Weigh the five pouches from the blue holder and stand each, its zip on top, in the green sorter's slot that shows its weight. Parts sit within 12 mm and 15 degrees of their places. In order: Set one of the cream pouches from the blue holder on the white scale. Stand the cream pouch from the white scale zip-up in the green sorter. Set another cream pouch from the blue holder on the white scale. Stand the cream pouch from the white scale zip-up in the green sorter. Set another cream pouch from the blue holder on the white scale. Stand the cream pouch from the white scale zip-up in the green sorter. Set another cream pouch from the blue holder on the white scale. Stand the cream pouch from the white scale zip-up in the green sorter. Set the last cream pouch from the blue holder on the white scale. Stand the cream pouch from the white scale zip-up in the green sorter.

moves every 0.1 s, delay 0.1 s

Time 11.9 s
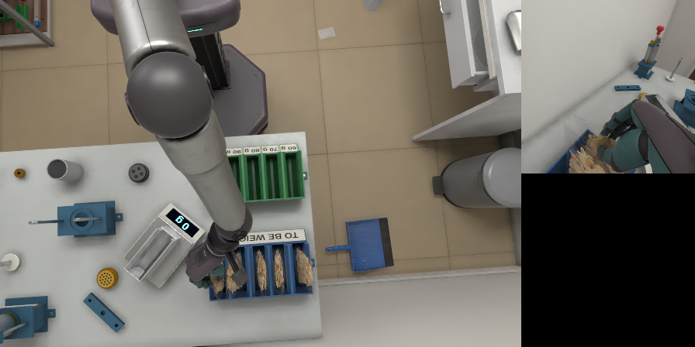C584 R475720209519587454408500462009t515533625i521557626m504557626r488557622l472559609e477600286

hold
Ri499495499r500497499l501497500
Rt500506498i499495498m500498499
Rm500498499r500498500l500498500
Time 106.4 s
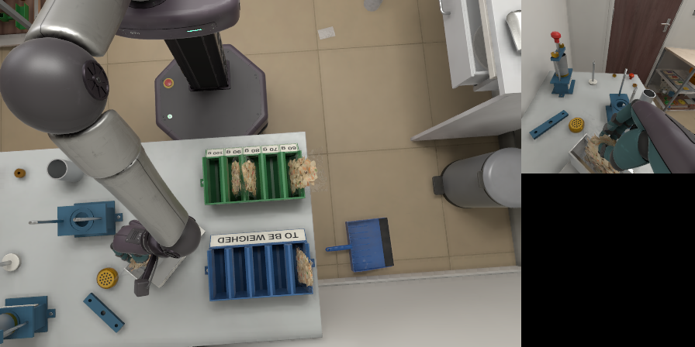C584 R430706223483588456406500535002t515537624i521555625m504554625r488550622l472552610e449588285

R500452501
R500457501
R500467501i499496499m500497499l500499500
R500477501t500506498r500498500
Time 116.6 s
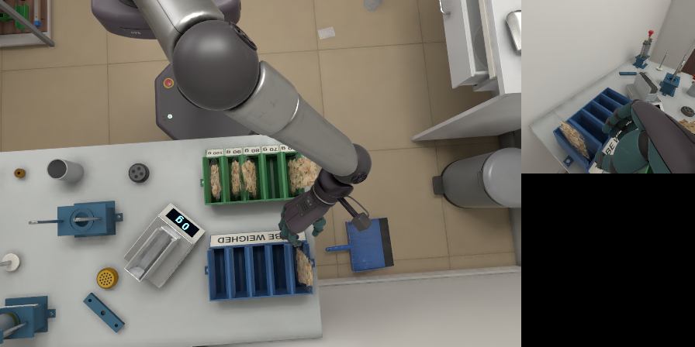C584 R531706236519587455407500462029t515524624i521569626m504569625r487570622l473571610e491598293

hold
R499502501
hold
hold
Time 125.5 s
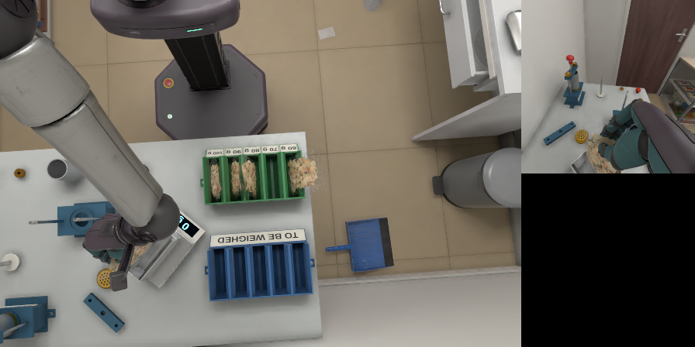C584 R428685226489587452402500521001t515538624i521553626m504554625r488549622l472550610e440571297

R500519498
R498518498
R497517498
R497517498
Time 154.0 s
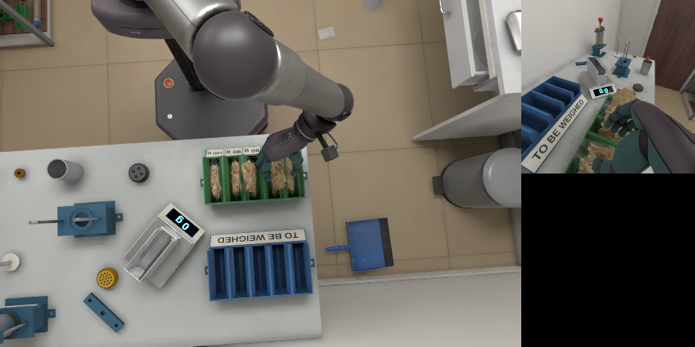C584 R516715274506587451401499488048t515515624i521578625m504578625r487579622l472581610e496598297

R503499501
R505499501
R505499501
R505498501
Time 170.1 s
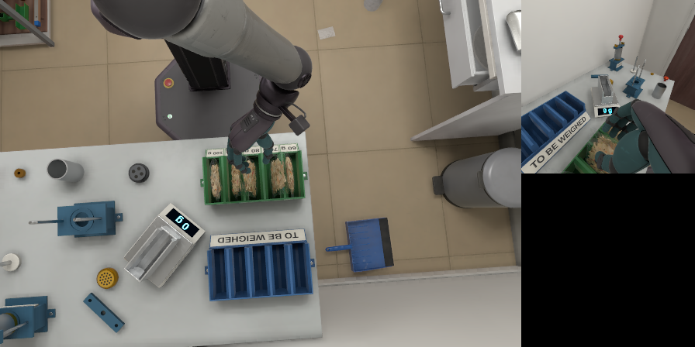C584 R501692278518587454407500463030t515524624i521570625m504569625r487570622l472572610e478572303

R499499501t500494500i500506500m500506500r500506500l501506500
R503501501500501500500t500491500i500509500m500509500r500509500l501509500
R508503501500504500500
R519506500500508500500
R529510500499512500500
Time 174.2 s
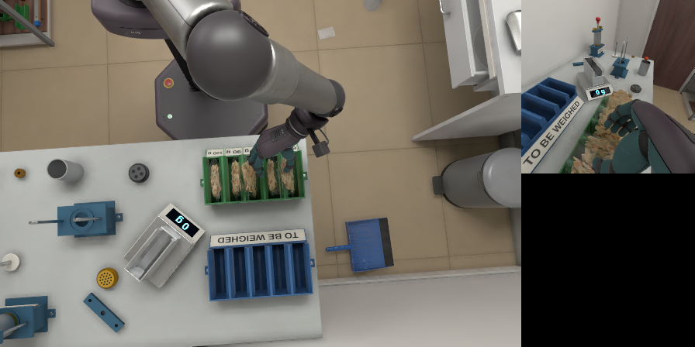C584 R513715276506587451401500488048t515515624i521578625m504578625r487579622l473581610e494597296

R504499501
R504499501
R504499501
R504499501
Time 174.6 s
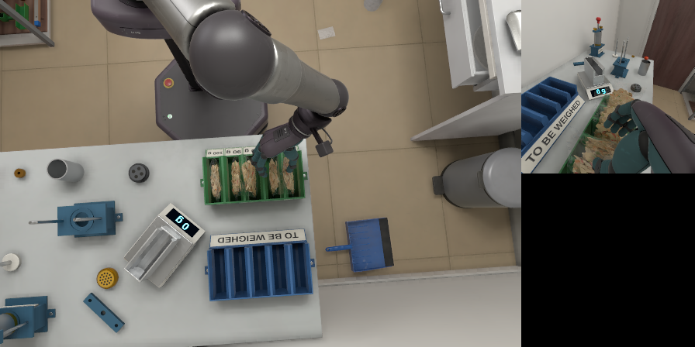C584 R514715276506587451401500488048t515515624i521578625m504578625r487579622l473581610e495597297

R504499501
R504499501
R504499502
R504499502
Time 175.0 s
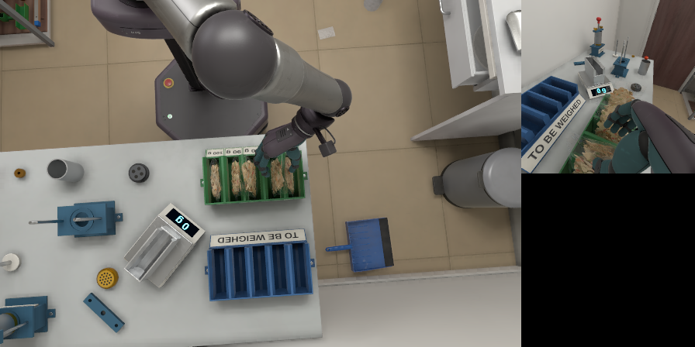C584 R516715276506587451401500488048t515515624i521578625m504578625r487579622l473581610e496597297

R504499501
R504499501
R503499501
R502499501
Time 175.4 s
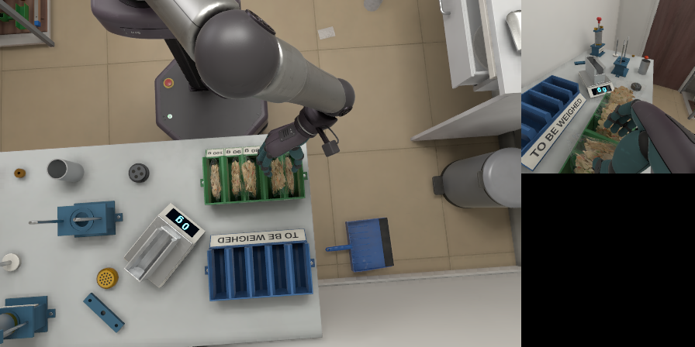C584 R517715277506587451401500488048t515515624i521578625m504578625r487579622l473581610e496598297

hold
hold
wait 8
R499495501
R499490501
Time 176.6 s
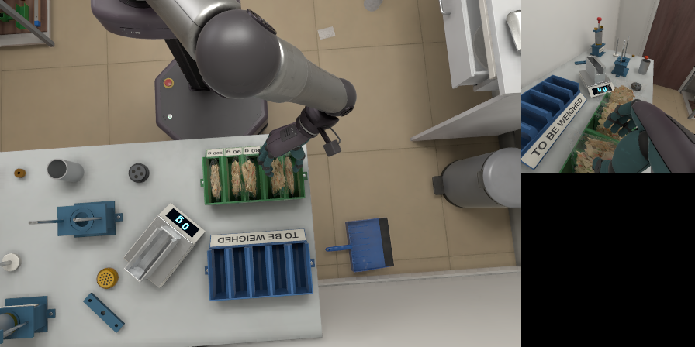C584 R518715277506587451401500488048t515515624i521578625m504578625r487579622l473581610e497598297

R499481501
R499474501
R500469501
R499466501
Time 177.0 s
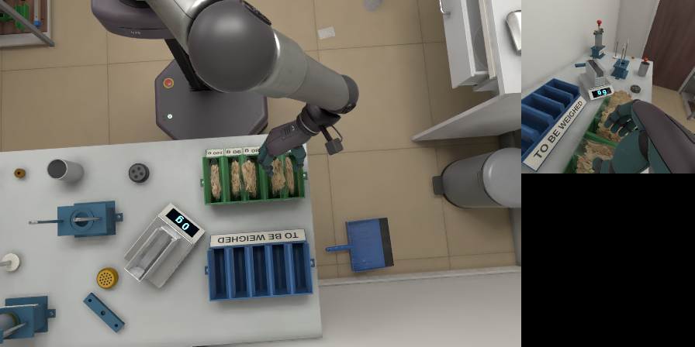C584 R518709277506587451401500488048t515515624i521578625m504578625r487579622l473581610e495594298

R493466501500497500500
R484468501500494500500t500506500i500495500m500495500r500494500l500496500
R473472502500489500500l500491500
R464476503500485500500t500506500m500495500r500494499
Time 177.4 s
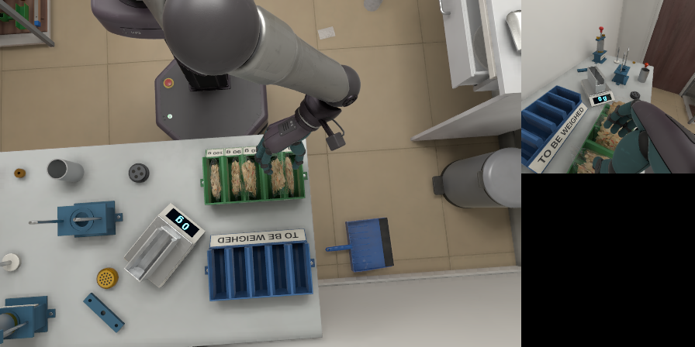C584 R516699277508587451401500484042t515518624i521576625m504576625r487576622l473578610e490586300

R461482503500484500500t500504500i500496500m500495500r500495499l500497500
R464486503500485500500t500503500i500496500l500499500
R472491502500488500500t500501500i500499500m500499500r500498500
R480494502500492500500t500506499i500498500m500498500
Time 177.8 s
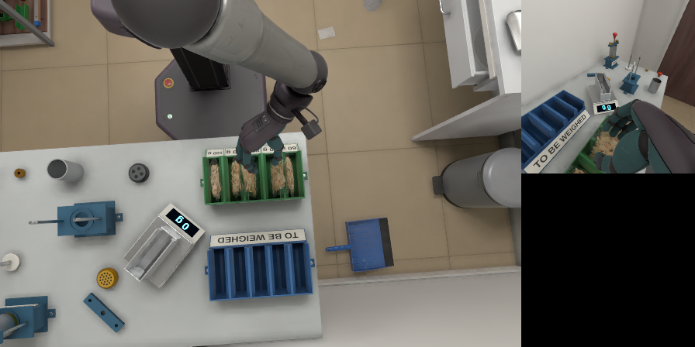C584 R505693277516587453405500468032t515523624i521571625m504570625r487570621l473573610e481575302

R488497502500495500500t500502500i500499500m500499500
Rt500505499i500497500m500498500
R497499501t500498500i500499500m500501500
Rm500501500
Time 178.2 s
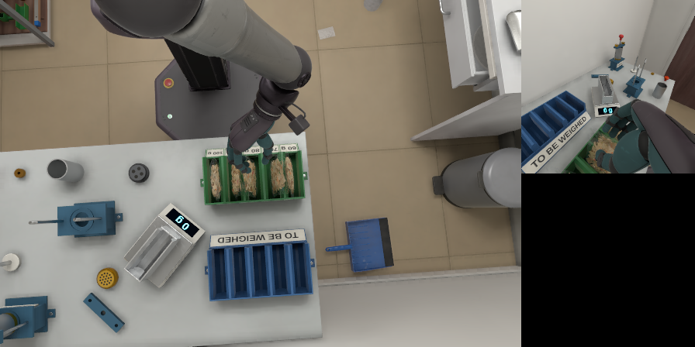C584 R501692278519587454407500463027t515527624i521569625m504569625r487570621l473572610e478572303

hold
hold
hold
R499499501
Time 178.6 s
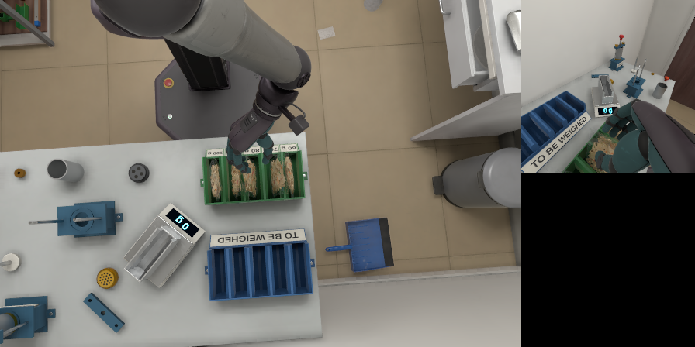C584 R501692278519587454407500462029t515525624i521569625m504570625r487570621l473572610e478572303

hold
hold
hold
hold
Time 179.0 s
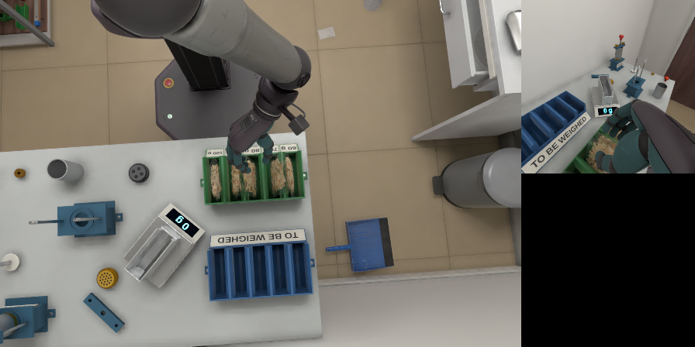C584 R501692278519587454407500462029t515525624i521569625m504570625r487570621l473572610e478572304

done
